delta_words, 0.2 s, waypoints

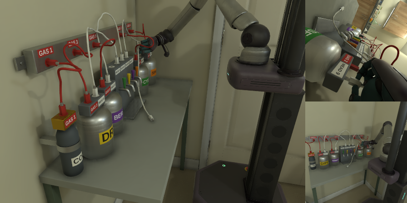R -89 270 1265, -96 26 -10, 10 0 -99, 3, tips 18 33 106, 18 59 108, 6 45 62, -10 44 56, -22 42 51. Base. Camera 508, 0 41 91, 100 0 0

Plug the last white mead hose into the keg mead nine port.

R down 4 close 3t502510495i502490496m500500500r500500500l501500499 B500500500
